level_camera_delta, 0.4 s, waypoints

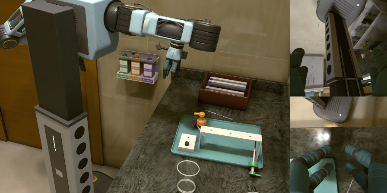R 117 650 1296, -17 98 -11, 32 16 93, 20, tips 19 -18 131, 19 18 131, -19 18 131, -19 -18 131. L -369 720 1489, 7 83 -56, 99 -13 -7, 112, tips 19 66 131, 19 -66 131, -19 -66 131, -19 66 131. Base. Camera 1644, 1 51 86, 100 -1 0

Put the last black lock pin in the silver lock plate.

R524589354503505494502t500500500i500501500m500501500r500499500 L500500499 B500500500
